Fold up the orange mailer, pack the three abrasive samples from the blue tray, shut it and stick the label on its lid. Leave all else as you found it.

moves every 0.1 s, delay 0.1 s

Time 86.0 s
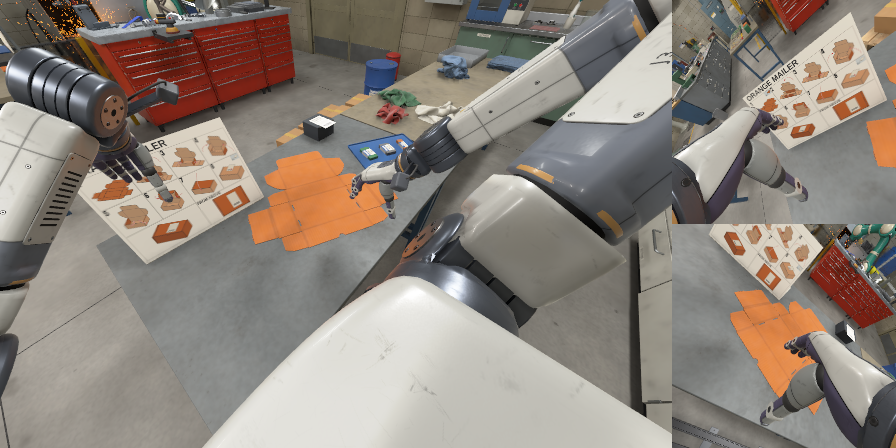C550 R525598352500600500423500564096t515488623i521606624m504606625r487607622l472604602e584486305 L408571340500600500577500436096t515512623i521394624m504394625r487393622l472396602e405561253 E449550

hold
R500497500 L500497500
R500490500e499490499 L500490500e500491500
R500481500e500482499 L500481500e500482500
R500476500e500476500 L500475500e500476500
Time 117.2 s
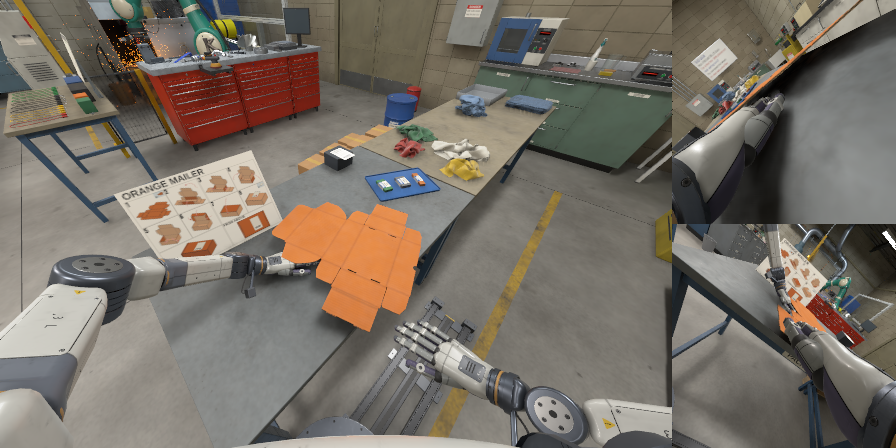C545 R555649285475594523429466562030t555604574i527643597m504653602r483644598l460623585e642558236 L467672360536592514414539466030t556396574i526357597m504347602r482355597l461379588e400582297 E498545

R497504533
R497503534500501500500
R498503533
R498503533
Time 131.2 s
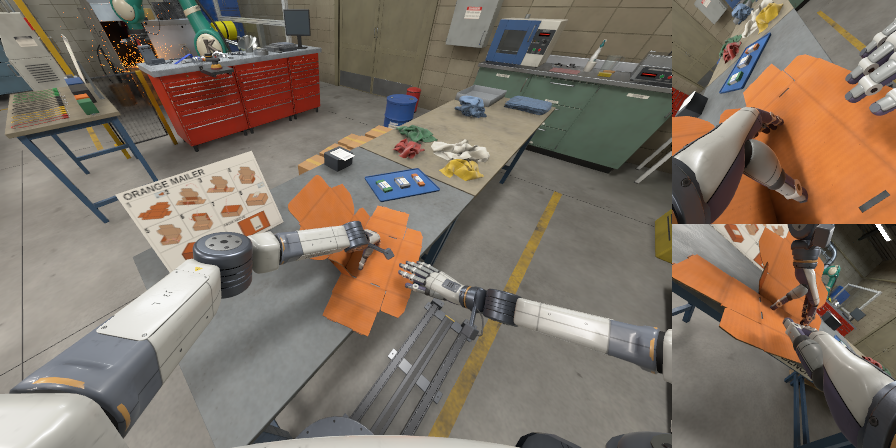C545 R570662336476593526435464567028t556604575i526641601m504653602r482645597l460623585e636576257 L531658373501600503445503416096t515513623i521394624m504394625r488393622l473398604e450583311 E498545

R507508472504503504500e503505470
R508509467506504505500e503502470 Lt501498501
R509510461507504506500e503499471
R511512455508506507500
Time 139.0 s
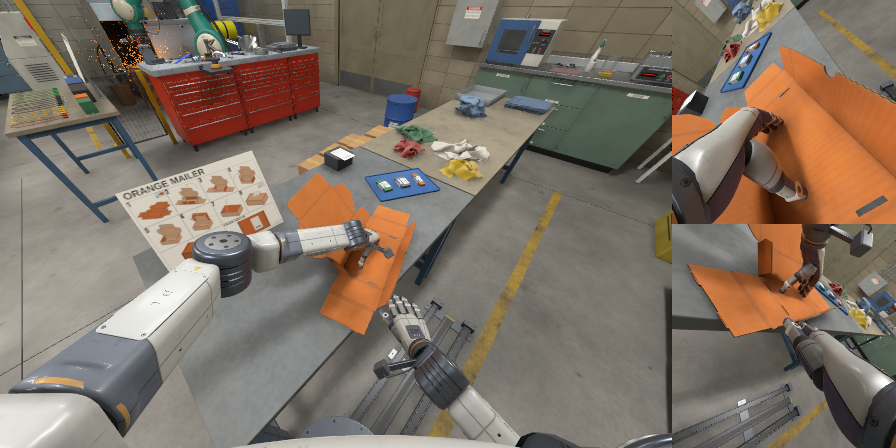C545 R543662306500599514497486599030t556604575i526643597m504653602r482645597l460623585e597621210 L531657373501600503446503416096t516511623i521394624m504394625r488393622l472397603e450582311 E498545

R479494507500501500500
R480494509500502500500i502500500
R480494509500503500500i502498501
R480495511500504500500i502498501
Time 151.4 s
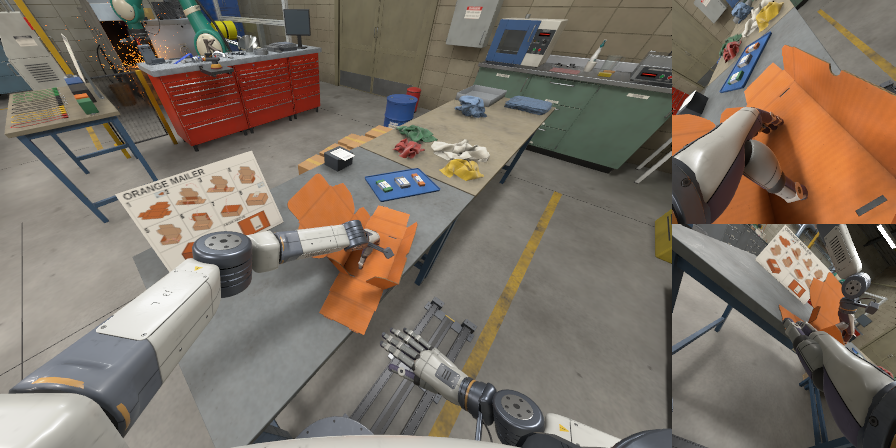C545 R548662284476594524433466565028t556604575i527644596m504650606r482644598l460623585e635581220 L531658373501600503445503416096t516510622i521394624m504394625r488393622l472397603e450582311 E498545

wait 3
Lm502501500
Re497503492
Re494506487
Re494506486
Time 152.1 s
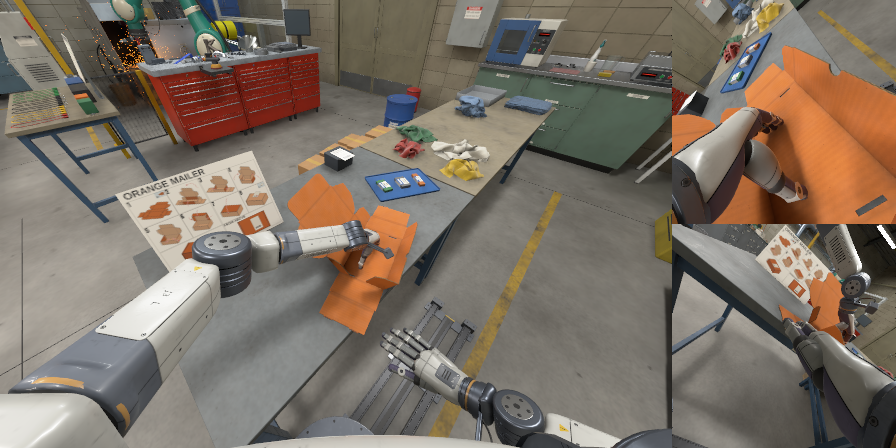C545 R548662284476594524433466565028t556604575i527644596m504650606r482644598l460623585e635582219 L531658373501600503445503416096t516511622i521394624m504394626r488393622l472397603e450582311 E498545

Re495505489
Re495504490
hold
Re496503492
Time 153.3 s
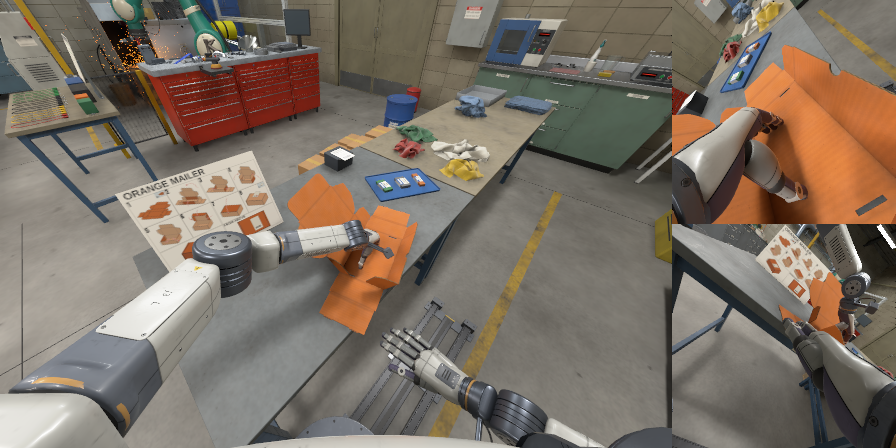C545 R548662284476594524433466565028t556604575i527644596m504650606r482644598l460623585e629586209 L531657373501600503445503416096t516510622i521394624m504393625r488393622l472397603e450582311 E498545

R498517503
R495531505
R493539506
R491537508 Lm501502500
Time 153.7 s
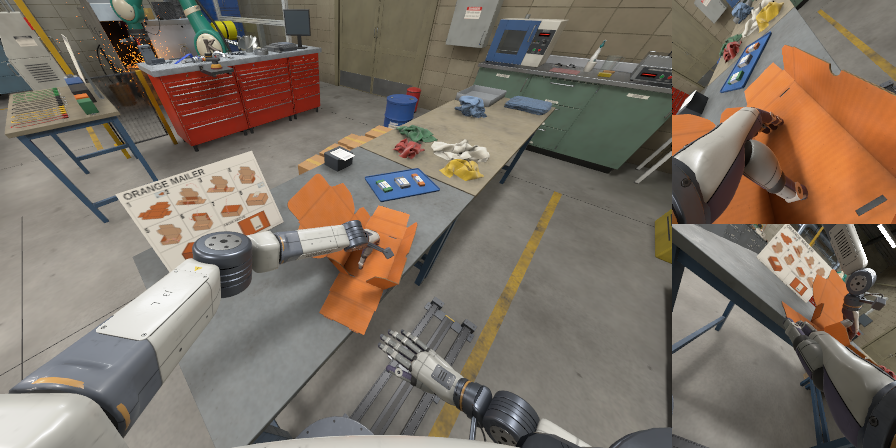C545 R547668285476594524433466565028t556604575i527644596m504650606r482644598l460623585e626591208 L531658373501600503445503416096t516510622i521394624m504393625r488393622l472397603e450582311 E498545

R486528513
R481517518
R479504519499500501500 Lm501502501
R481493517498500501500
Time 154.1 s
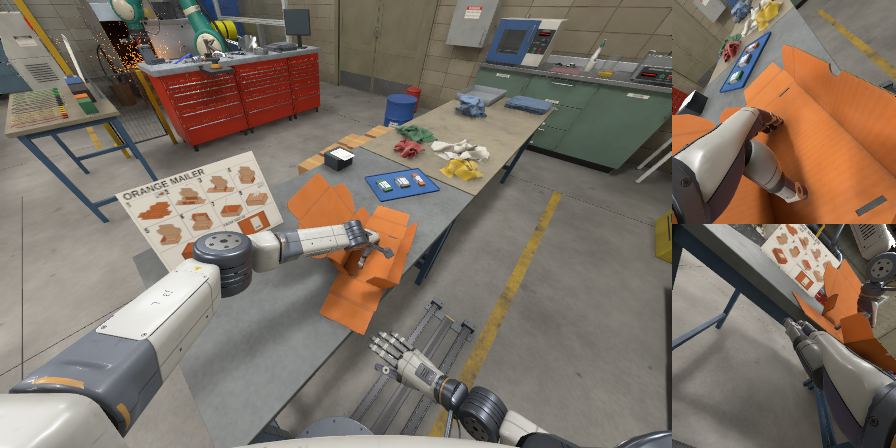C545 R542679289476594524433466565028t556604575i527644596m504650606r482644598l460623585e620602212 L531658373501600502445502416096t516510622i521394624m504393625r488393622l472397603e450582311 E498545

R487482511496500502500
R493475505494500503500
R495472504491500505500
R495471506489500506500i499500500
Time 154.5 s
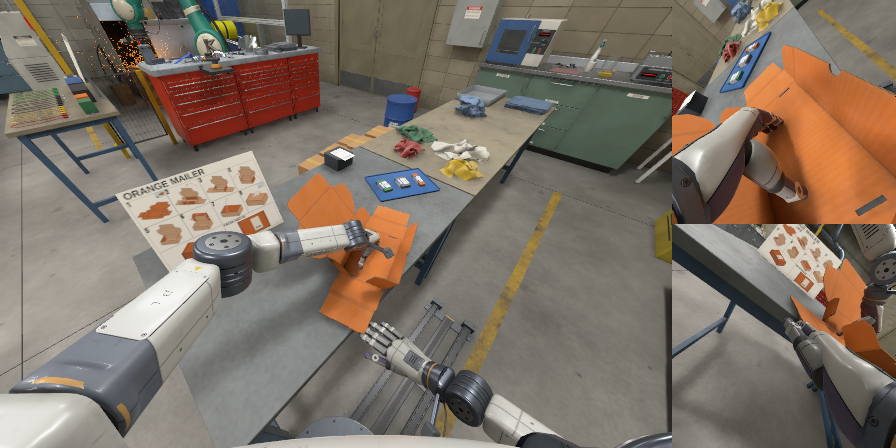C545 R536675294474594521433467567028t556604575i527643597m504650606r482644598l460623585e618606215 L531658373501600503445503416096t516510622i521394624m504393625r488393622l472397603e450582311 E498545

R495471509488500506500r500501499e510495518
R495470509487500506500
R497470510486500507500 Lm501502502
R501470510486500507500r500503498
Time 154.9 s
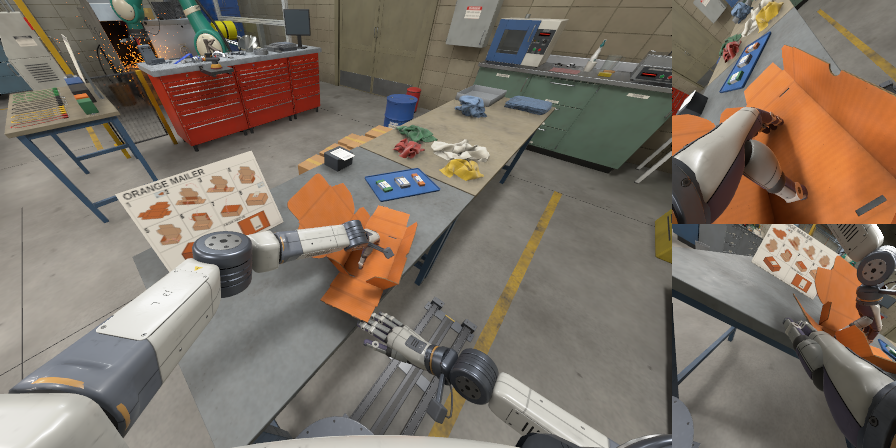C545 R534664295467594507435472571028t556604575i527643597m504650606r482643599l460623585e622603221 L531658373501600503445503416096t516510622i521394624m504393625r488393622l472397603e450582311 E498545

R504470511486500507500
R505472512486500507500r500503497
R506472514486500507500
R507474516486500507500r500503496
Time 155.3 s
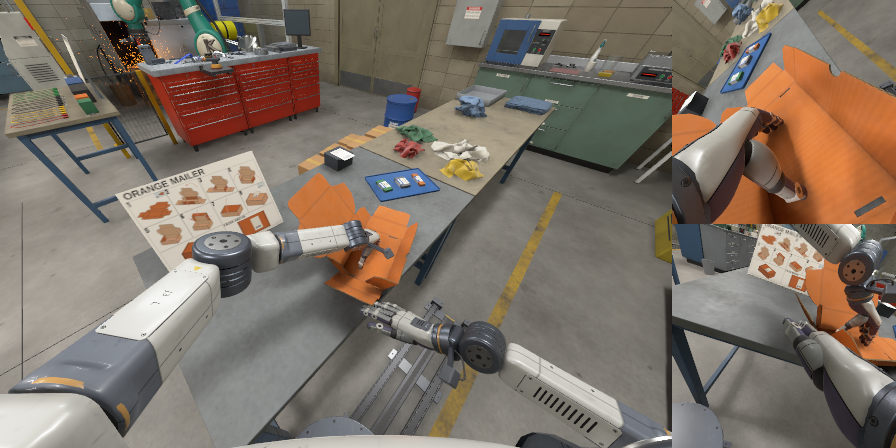C545 R534650298457590488438481576028t556604575i526643597m504650606r482644599l460623585e628597231 L531657373501600503445503416096t515510622i521394624m504394626r488393622l472397603e450582311 E498545

R508475518487500507500r500502497
R509476520486500507500r500502497 Lm501502500
R510477522486499507500r501502498
R511480523486499507500r501501498
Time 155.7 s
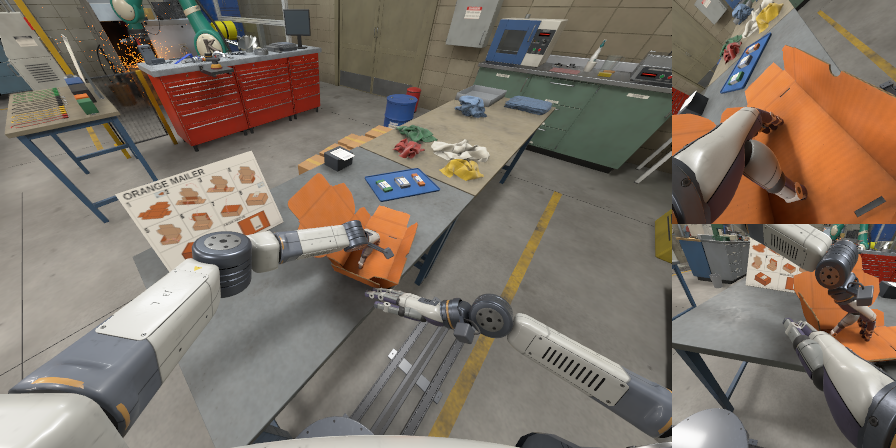C545 R536641303450583474440489579028t556604575i526643597m504650606r482645597l460623585e631593239 L531657373501600503445503416096t515510622i521394624m504394626r488393622l472397603e450582311 E498545

R512481524486500507500
R511483523487500506500
R507489515492500504500
R503497507497500502500r500501500
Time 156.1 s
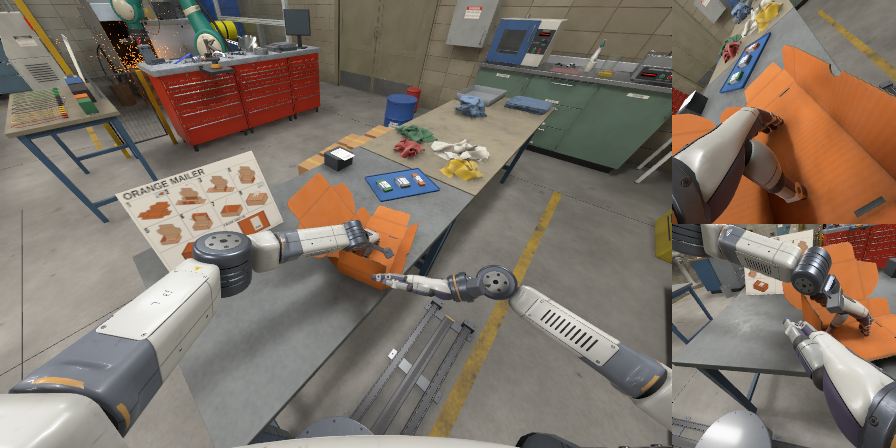C545 R540631311442570457440500580028t556604575i526643597m504650606r483644598l460623585e630594246 L531657373501600503445503416096t515510622i521394624m504393625r488393622l472397603e450582311 E498545

Rr499502498
R500503500502500499500r499503497
R496513490508500496500r498504495
R493522478514501493500r498505494
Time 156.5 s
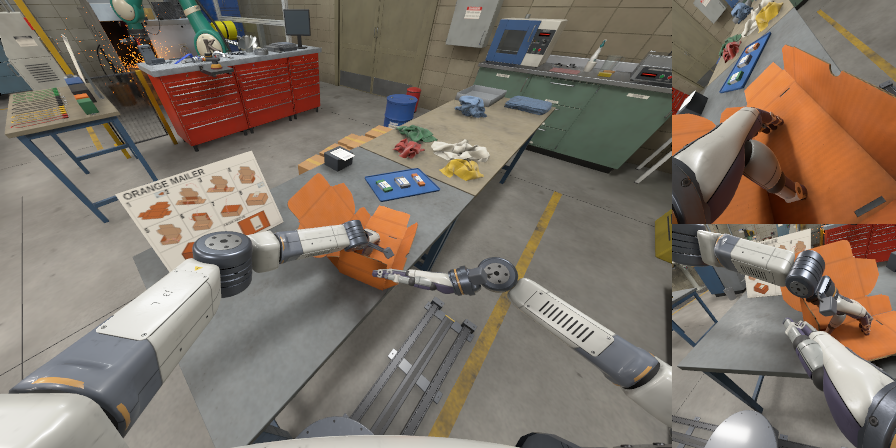C545 R541630312442568455440501580028t556604575i526643597m504650606r484642600l460623585e630595247 L531658373501600503445503416096t515510622i521394624m504393625r488393622l472397603e450582311 E498545

R492528471517501491500
R497527469518500491500
R508525469516500493500 Lm501503501
R521523470514500494500r499500500
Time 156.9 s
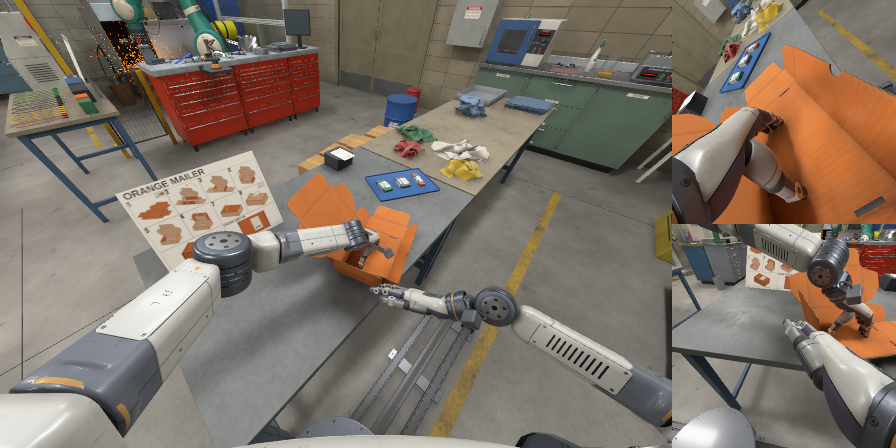C545 R539640303450581471440491579028t556604575i526643597m504650606r482647595l460623585e633591239 L531657373501600503445503416096t515510622i521394624m504393625r488393622l472397603e450582311 E498545

R530520476512499494500r500499502
R533514488510498493500r501498503
R527504512507498493500
R520495535504497493500r500499501
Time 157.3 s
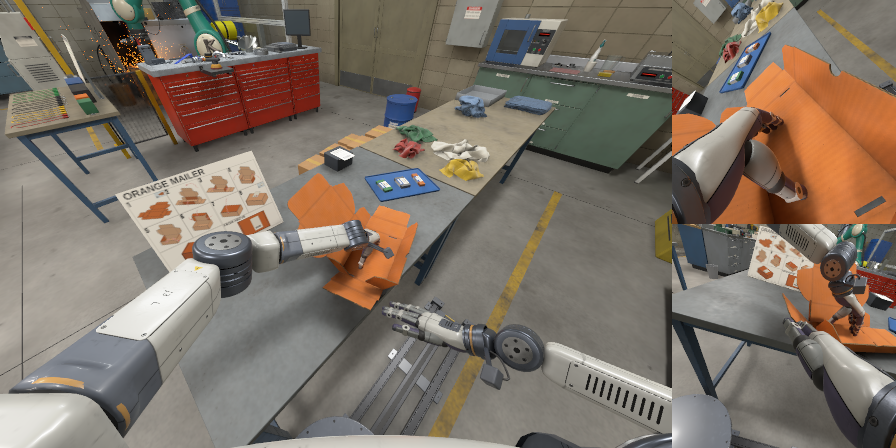C545 R549648294457589486437482576028t556604575i526643597m504650606r482646596l460623585e639575232 L531658373501600503445503416096t515510622i521394624m504393625r488393622l472397603e450582311 E498545

R514488551503496493500r500499500
R512486556503495492500
R511486557503496492500
R511486558503496492500m500499500e483534530
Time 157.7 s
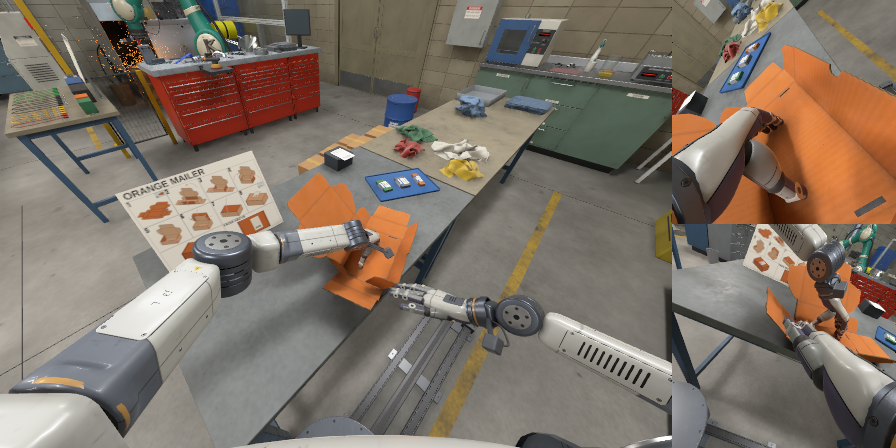C545 R556644310467594489432484572028t556604575i526643597m504650606r482644598l460623585e637580238 L531657373501600503445503416096t515510622i521394624m504393625r488393622l472397603e450582311 E498545

R512485558504496493500m500503496e481530534
R511485557504495493500m500504495
R512486557504496492500
R511486557503496492500
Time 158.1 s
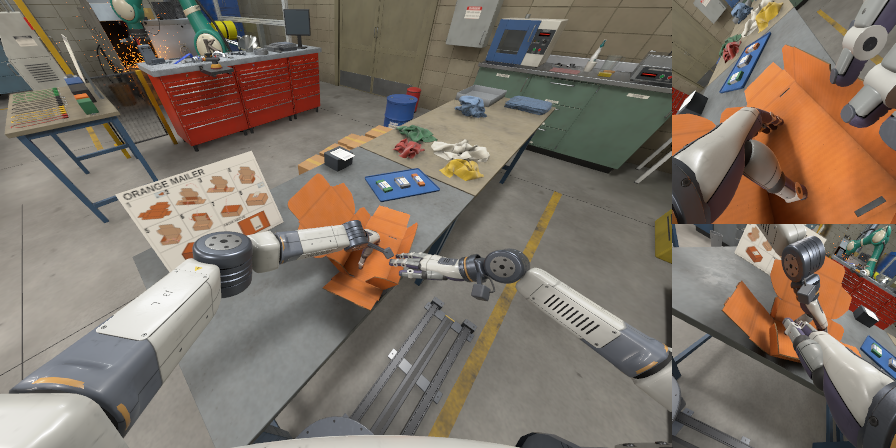C545 R560639330476597491427488567027t556604575i526643597m504648608r482644597l460623585e630592251 L531658373501600503445503416096t515510622i521394624m504393625r488393622l472397603e450582311 E498545

R512486558503496492500
R511486557504496493500m500499500
R511486557504496492500m500503496
R511486557504496492500
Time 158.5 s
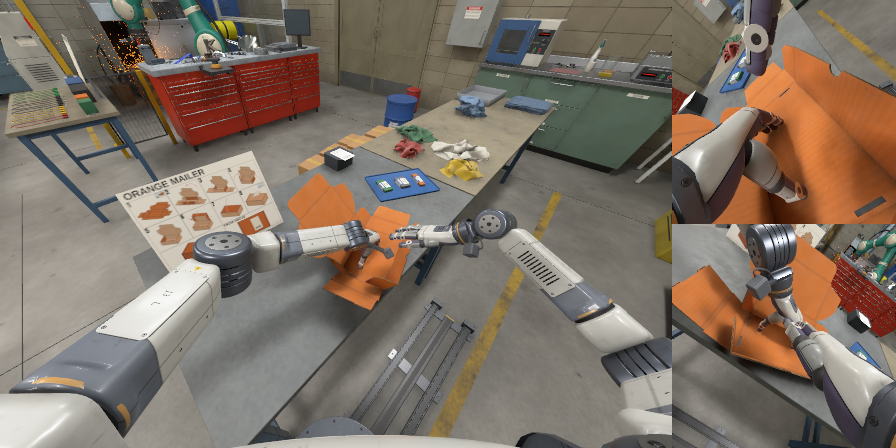C545 R565634352487599494422493563028t556604575i526643597m504650606r482644597l460623585e622596270 L531658373501600503445503416096t515510622i521394624m504393625r488393622l472397603e450582311 E498545

R512485558504496492500
R511487552503496493500
R507492534502497495500 Lm501504502
hold
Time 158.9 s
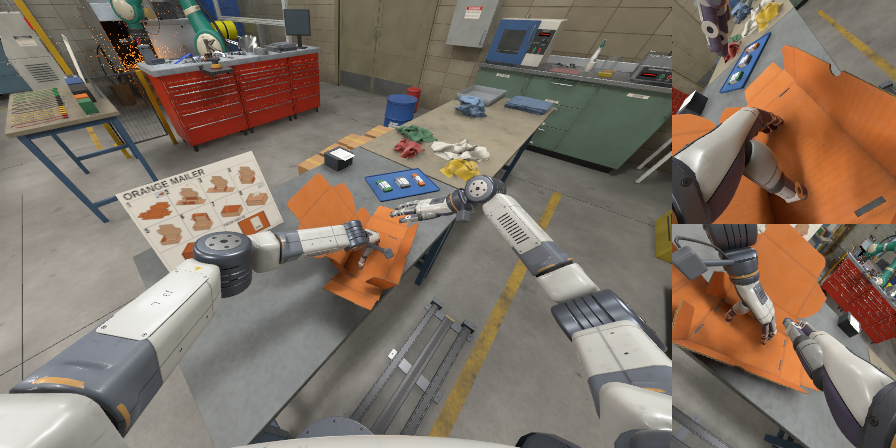C545 R570627377498600499418499557028t556604575i526643597m504650606r482644597l460623585e611592288 L531658373501600503445503416096t515510622i521394624m504393625r488393622l472397603e450582311 E498545

hold
hold
hold
hold
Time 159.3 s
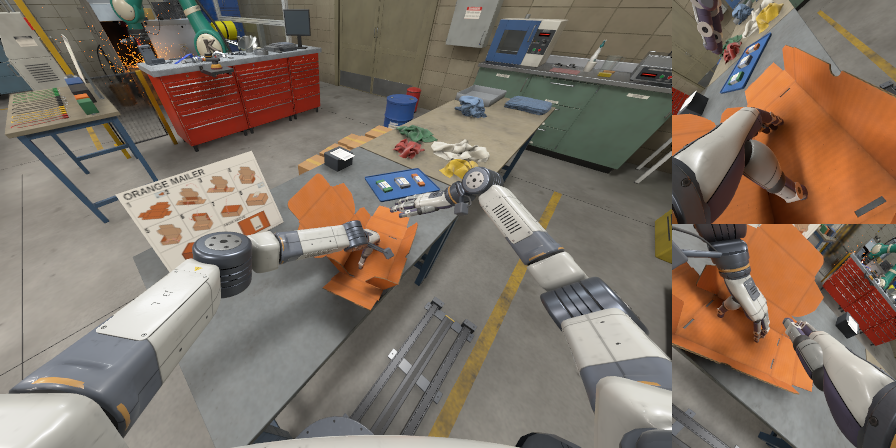C545 R571626380500600500417500556028t556604575i526643597m504650606r482644597l460623585e609591291 L531658373501600503445503416096t516510622i521394624m504394626r488393622l472397603e450583311 E498545

hold
R501502502 Lm501503500
hold
hold
